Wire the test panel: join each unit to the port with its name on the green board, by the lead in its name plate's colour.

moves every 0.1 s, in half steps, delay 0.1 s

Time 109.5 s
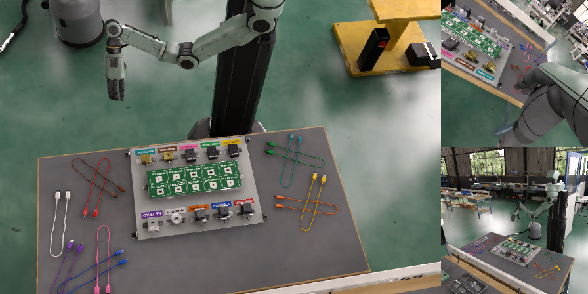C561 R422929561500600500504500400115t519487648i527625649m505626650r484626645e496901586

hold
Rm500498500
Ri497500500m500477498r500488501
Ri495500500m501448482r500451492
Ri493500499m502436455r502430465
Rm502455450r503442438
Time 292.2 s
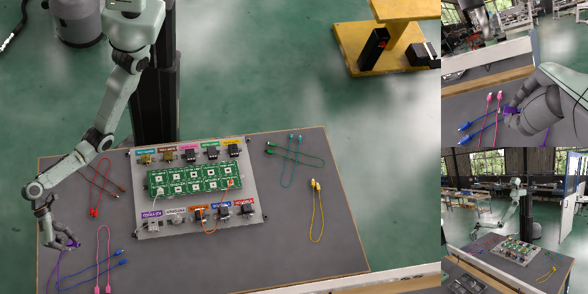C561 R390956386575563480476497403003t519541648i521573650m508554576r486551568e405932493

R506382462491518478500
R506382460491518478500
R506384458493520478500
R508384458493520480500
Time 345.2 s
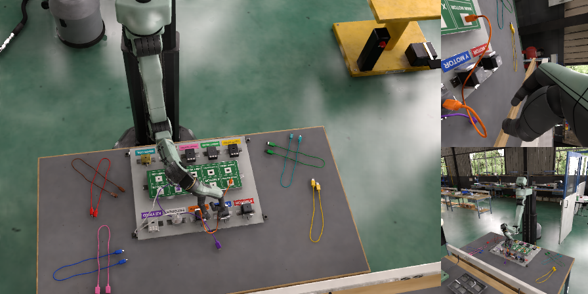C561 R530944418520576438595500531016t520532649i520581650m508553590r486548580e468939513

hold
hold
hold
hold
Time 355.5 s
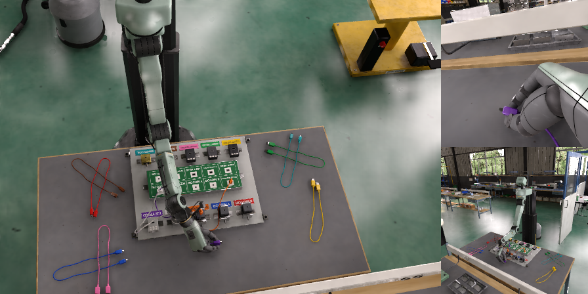C561 R534982398570572503504500400001t518540649i522567650m508554576r486552568e467937509

R474406509t501508498i501492498
R465388511t501503499i500498499
R459384512t502505498i501495498
R457392511t502507498i501494498
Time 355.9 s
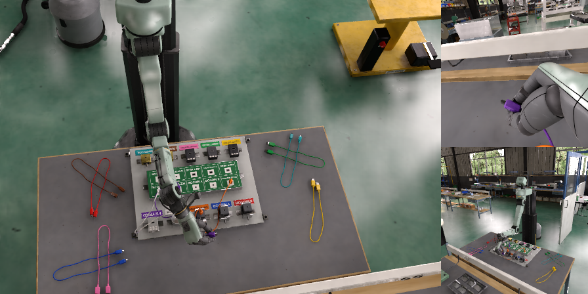C561 R528960400570572502503499400000t519545647i523561648m508554575r486552568e465939511

R461418510t501508498i501493498
R472448508t501510497i501492497
R485476503t502510497
R496492499t503511496i502491496
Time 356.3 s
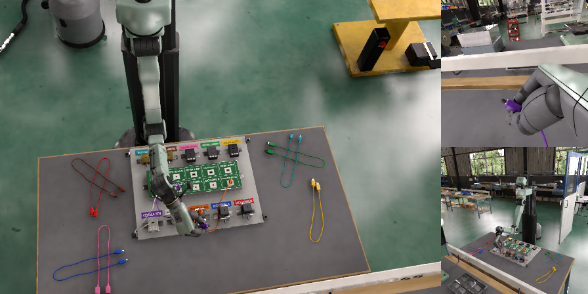C561 R520944402570572502503500400000t519546647i523560648m508554575r486552568e463938510

hold
hold
Ri501491497
B499500496
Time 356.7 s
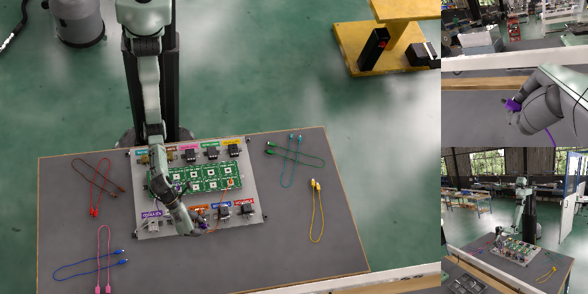C561 R520944402570572503504500400000t519547647i524560648m508554575r486552568e462938509

B496500485
B492500470
R496498501 B489500456
Rt503511497 B487501448
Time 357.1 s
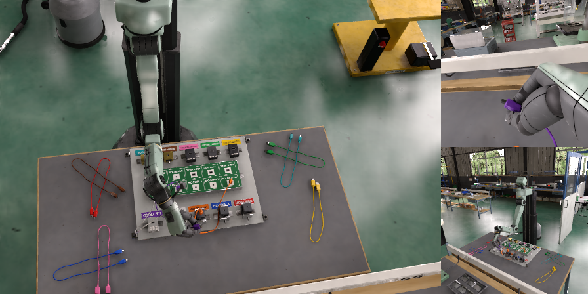C561 R510944400570572499498500400000t519546647i523560649m508554575r486552568e459938511

B486501446
B487501450
Rt503512496 B489501456
B491500467
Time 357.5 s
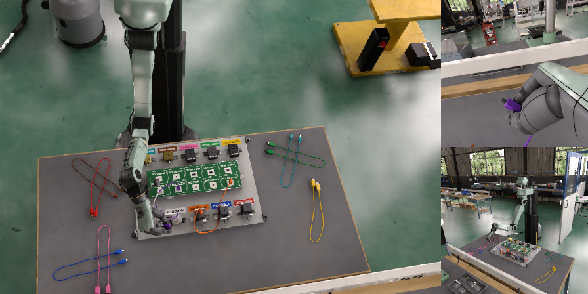C561 R481944400569572488482500402000t519546647i523560649m508554575r486552568e449938516

B495500482
R502500500
R504502500500500502500
Rt503513496
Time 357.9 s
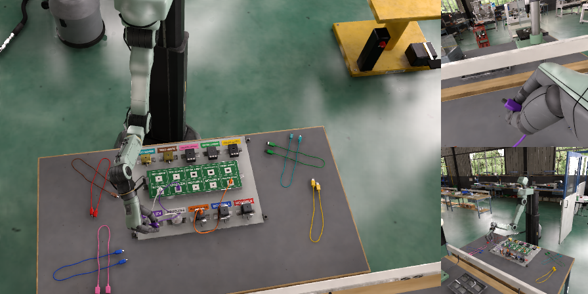C561 R472944401568572484477500403000t519546647i523560649m508554575r486552568e445938519

hold
hold
hold
hold
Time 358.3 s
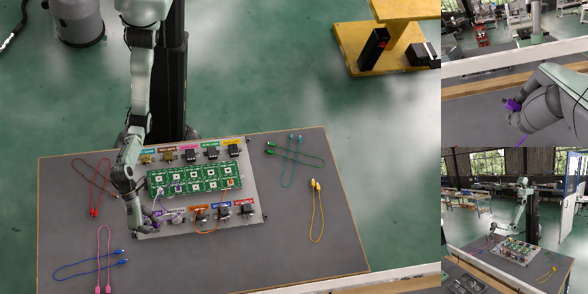C561 R473944401568572484478500403000t519547647i523561649m508554575r486552568e445938519

R503496490
R509492477500502500500
R514504461
R517522449500504500500
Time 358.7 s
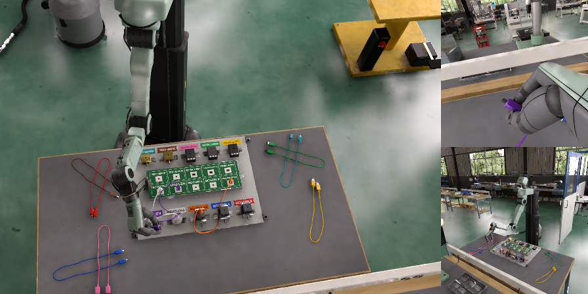C561 R474944397567572484477500403000t519547647i523561649m508554575r486552568e445937517

R517546447500506500500i501491497
R515566455500508500500
R512580469498508500500
R509586477498508500500t504513495i502490496
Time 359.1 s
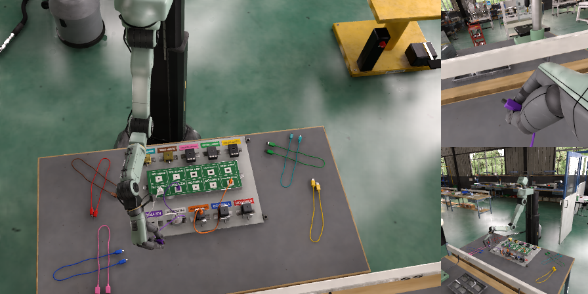C561 R478955386567572482473501404000t519547647i523561649m508554575r486552568e447933511

R505590486500508500500
R504590492500508500500
R506578494498508500500
R510560495
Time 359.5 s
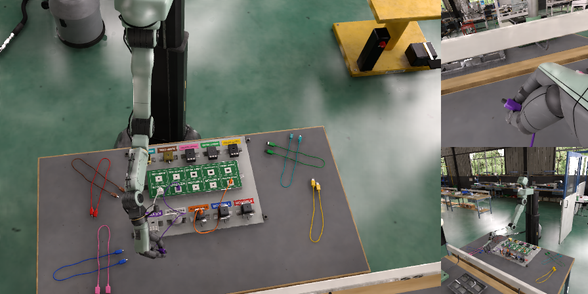C561 R479975383566572479469501405000t520547647i523561649m508554575r486552568e449933511

R516538495
R520522493500502502500
R522514493i501491497
R522512495
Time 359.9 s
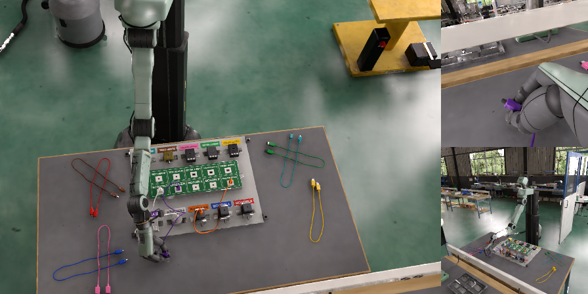C561 R483982381566572477467500406000t520547647i523561649m508554575r486552568e450932510

R516508495
R510504495
hold
hold
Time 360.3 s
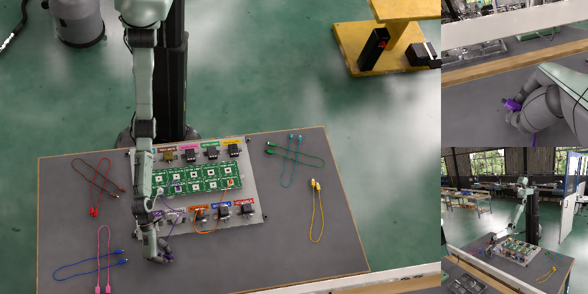C561 R486984380565572477467500406000t520547647i523562650m508554575r486552568e452931508

hold
Rt502507498i501495498
Rt501500500i500499500
Rt500499500i500501500
hold
Rt500500499i500501500
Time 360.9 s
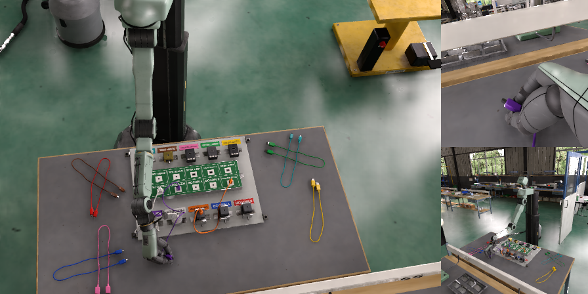C561 R486984380565572477467500406000t520545647i522563650m508554575r486552568e452931508

Rt500498500i499503500m500500501r500499501
Rt500494500i499508500m500500502r500499503
Rt500489501i498512500m500496505r500499506
Rt500487501i498514500m500500506r500499506
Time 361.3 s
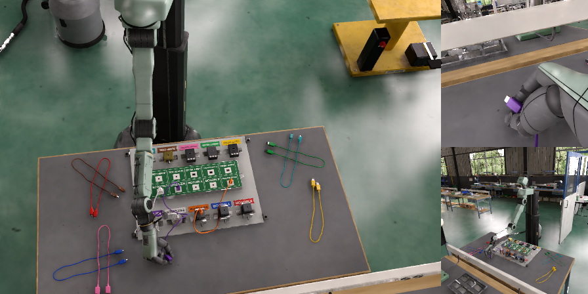C561 R486984380565572477467500406000t520542647i522568650m508554577r486551570e452931508

Rt500488501i499511500m500498506r500499506
Rt499490501m499501508r500498505
Rr500498504
Rt499495501r500499503
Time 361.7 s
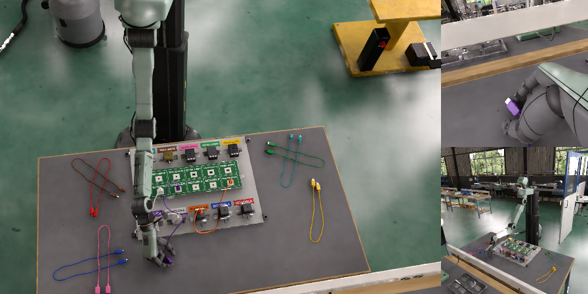C561 R486984380565572477467500406019t520528648i521581650m508552586r487549577e452931508

Rm500500502
hold
Rt499499500
Rt499500500
R500502498500506500500t499495499i499504500
R498502496500518500500
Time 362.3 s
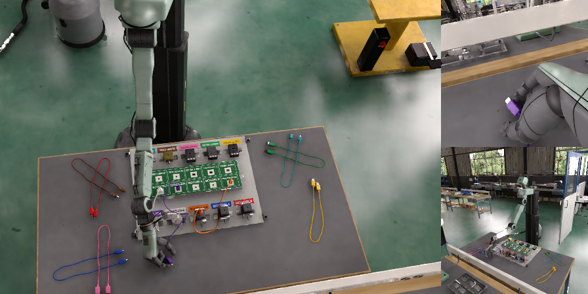C561 R486984380565572477467500406022t520526649i521582650m508552589r486548580e452931508

R498502492500526500500t499495499
R499502490500528500500
R501502490500528500500t499500500
R499502490498528500500
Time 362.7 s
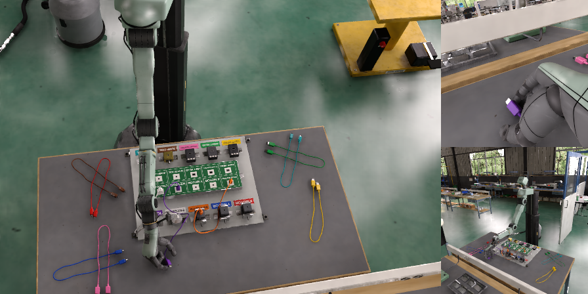C561 R485984379561572467452501413030t519520648i520586650m508552589r486548580e455933510

R500500494498520500500t500506500
R500500496500510500500
Rt500505500
Ri500497500
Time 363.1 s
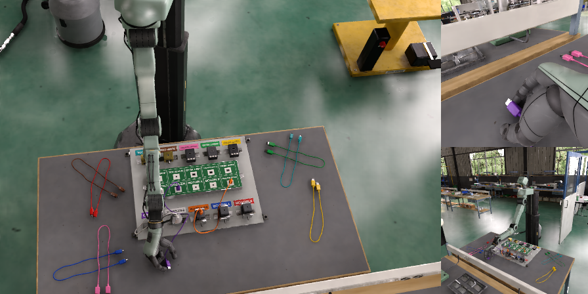C561 R485984377556572458439501421026t520523648i520585650m508552589r486548580e457933511

Rt500507499i501492499m500500498r500500497
R498500502500504502500t501513498i502486497m500500496r500500496
R498500502500516502500t499500501i499503501m500500499r500500499
R498500502500526500500t499495501m500500503r500500503
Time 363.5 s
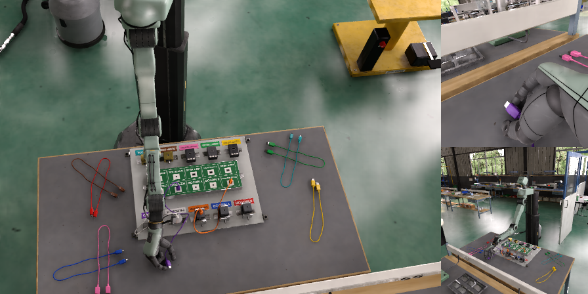C561 R485984377555572458439501421018t520529648i521580649m508552588r486548578e458933511

R498500502498530500500i498509501m500500503
R498500500498520500500t500496501m500501502
Rt500497501
hold
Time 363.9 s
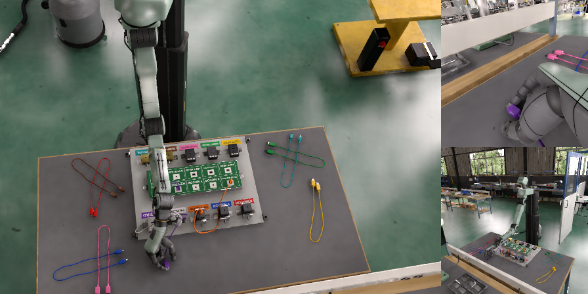C561 R484984377546572448425500434023t520527649i520585650m508552589r486548580e461934513

R500502500
R500500500
R500500500500504500500t499500499
R500500500502510500500
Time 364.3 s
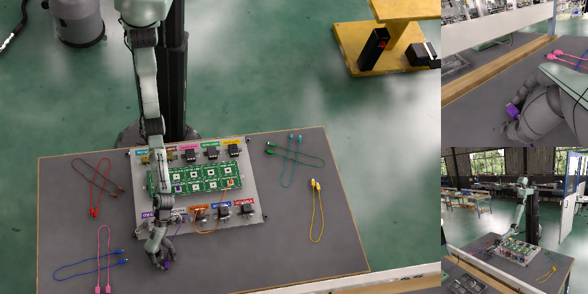C561 R484984377546572447425500434025t520525649i520586650m508553590r486548580e461933512

R500500500502520500500
R500500500500528500500t499501500
R500500502500532502500t500501500
R498500502500530502500
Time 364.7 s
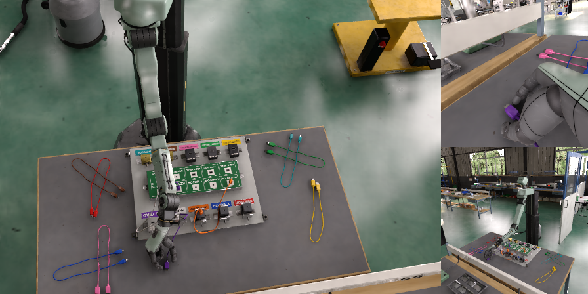C561 R483984376538572442416501446024t519526648i520586650m508553590r486548580e464932511

R498500500500520500500
hold
hold
hold
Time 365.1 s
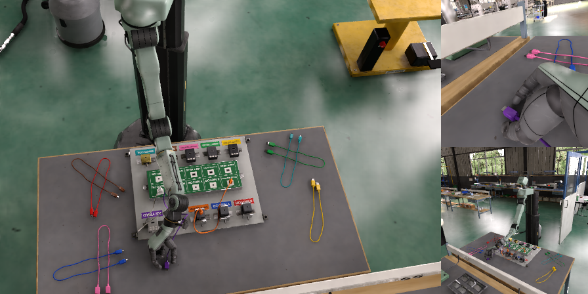C561 R482984376529572437409501459024t520526648i520586650m508553590r486548580e468930509

hold
R504500500506512504500i500501500
R506500500514526505500t500503500i500497500
R508500500516530507500t499504500
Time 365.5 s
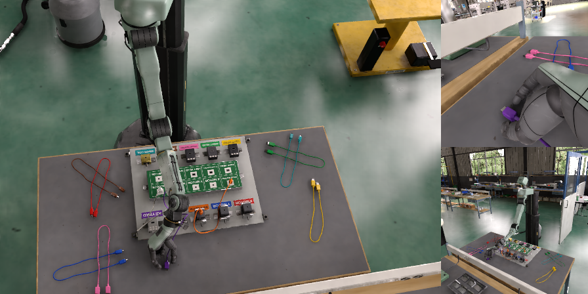C561 R482984377526573437407500462024t520526648i520586650m508553590r486548580e469928507

R508500500516528507500i500496500
R504500500512520503500t499503500i500496500
Rt499500500i500499500
Rt500504499i501496499m500500499r500500499
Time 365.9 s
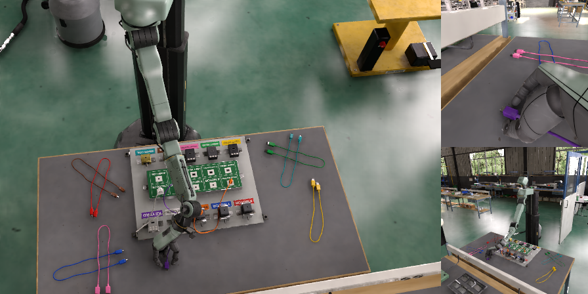C561 R483983377511580442402500481018t520530648i520582650m508553590r486548580e477916496

Rt500510498i501490498m500499496r500500496
R500502500500500502500t501515497i502486497
R500502500t500509498i501492498m500500496r500500496
Rt500506499i501495499m500500496r500500497
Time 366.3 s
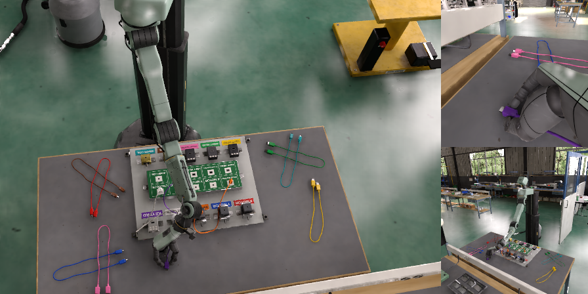C561 R483984377510581442402500482005t520538647i521573648m508552586r486548577e477916496

Rt500501500i500499500m500500496r500500497
Rt500502500i500498500m500500496r500501497
Ri500497500m500500496r500501497
Rt499503500m500500496r500501497
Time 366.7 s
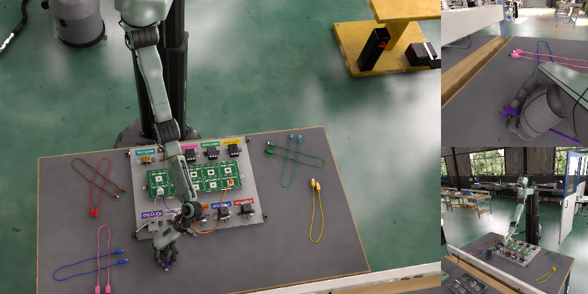C561 R483984377510581442402499482005t520539647i521573649m508552581r486549573e477915496

Rt500504499i501495499m500500497r500501497
Rt500508498i501492498m500501498r500501497
Rt500509497i501491497m500501498r500501498
R500500500t500511497i501489496m500502499r500501499
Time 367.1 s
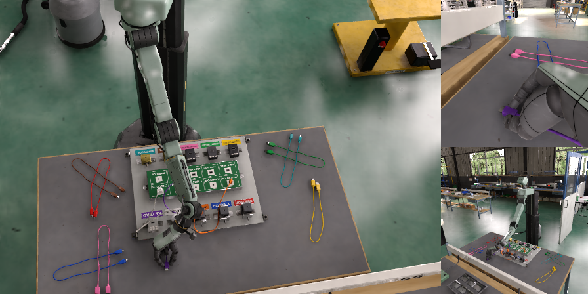C561 R483984377510581442402499482004t520539647i521573649m508553577r486550569e477916496

Ri502489496m500501499r500501499
Rt500506498i501494498
Rt500502500i500498500
hold
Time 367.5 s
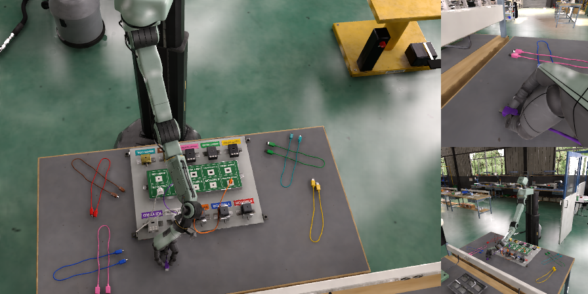C561 R483984377510581442402499482004t520540647i521572649m508554576r486552567e477916496

Rt500501500i500498500
Rt500501499i500499499
R500502500498500500500t500500499i500500499
R500504500492504498500
R500504500490506499500
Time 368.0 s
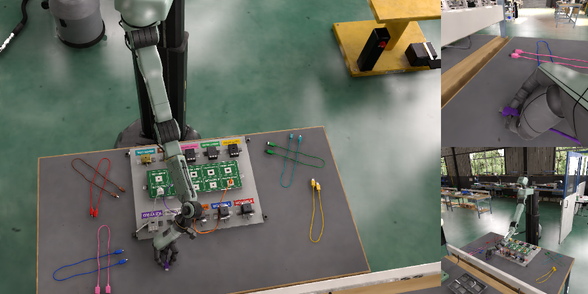C561 R483984377510580442402499482006t520539647i521574649m508554576r486552567e477916496

hold
hold
R500502498t500498501i500502501m500498514r500497512
Rt500504500i501497499m500498511r500497510
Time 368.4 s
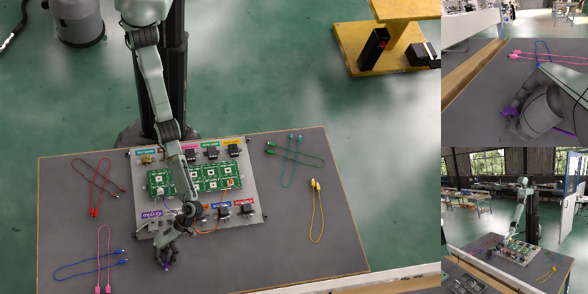C561 R483984377509578438401499484006t520539647i521574649m508554576r486552567e478916496

Rt500510498i501491497m500500504r500499504
Rt500511497i501489497m500500496r500500497
hold
Rm500500496r500501497
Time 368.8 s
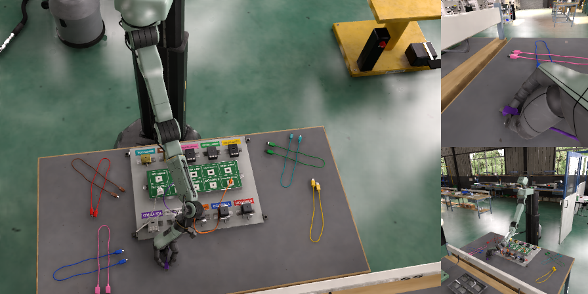C561 R483984376509578438401499484003t521540647i521573648m508552583r486549574e478916496

Rt500510497i502490497m500500496r500501497
Rr500501497
Rm500501497r500501497
hold
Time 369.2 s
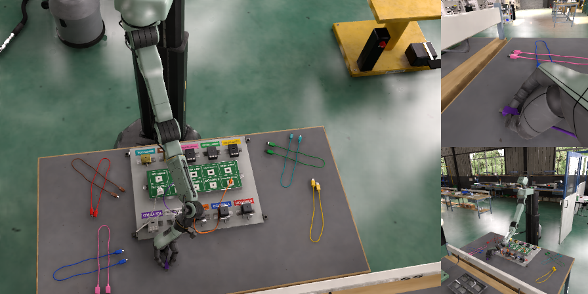C561 R483984376509578438401499484003t521541647i522573649m509552579r486550571e478916496

R498498500
R498490500m500501499r500501498
R500472498506498502500t500506499i500494499m500501499
R500456498512492503500t501502500i500498500
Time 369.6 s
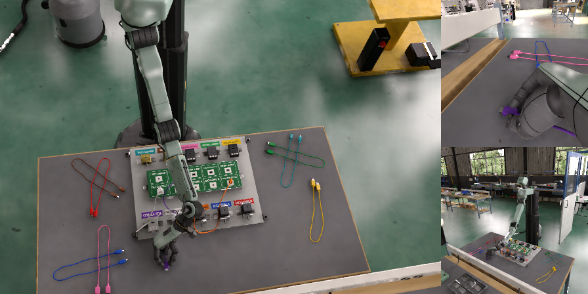C561 R483983377509578438401499484003t520541647i522573649m509553577r486551568e477917497

R498448498520482507500
R496450500529476508500i500496499r500500501
R494450498535472508500
R494452498537466510500i500497499
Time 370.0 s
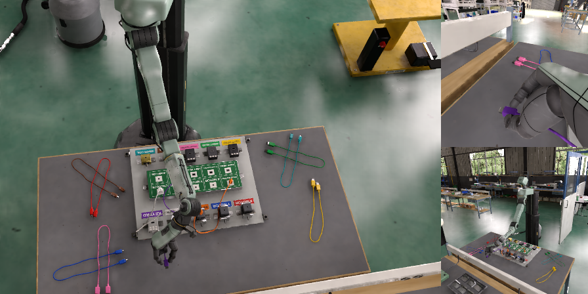C561 R482973377512587452404498473005t520540648i521574649m509554576r486551567e475918497

R494450500537462510500t501505499i501495499
R494452506535458508500t500504499i500496499
R492454508532454506500
R491458511530452504500t501505499i501495499
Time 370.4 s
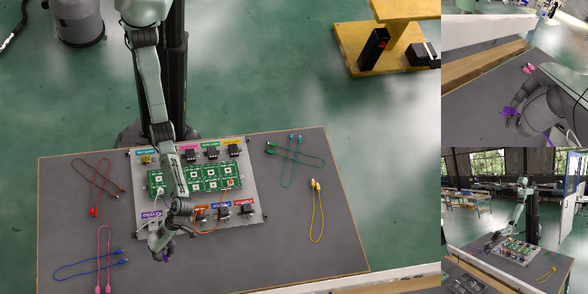C561 R482963379515597481416503446005t520540648i521574649m509554576r486551568e472913492

R491458513526450503500t501507498i501493498
R491460515524448503500t501508498i501492498
R491466519520448503500t500504499i500496499
R491466523516446501500t501505499i501494499
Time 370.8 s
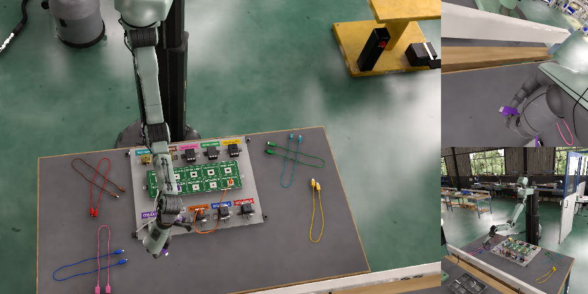C561 R479954383514599508441514420004t520540648i521573649m509554576r486551568e467910488

R488470527514446499500i501495499
R488474529510444499500t500506499i501493498
R488478531506444500500t500508498i501492497
R488482535504444500500t500510497i501491497r500500499
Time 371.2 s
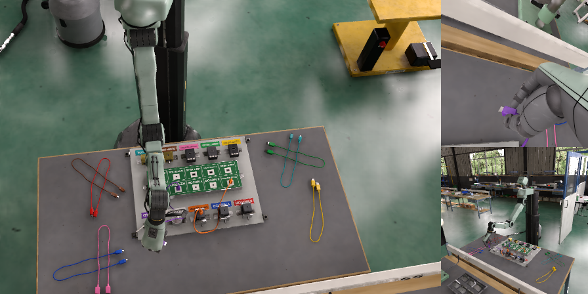C561 R477947389507597522479523405004t521540648i521573650m509554576r486551568e462910487

R486488537500444500500t501512497i502490497
R486492539496444500500t502513496i502488496
R486496541494446500500
R486500539492446500500i502487496
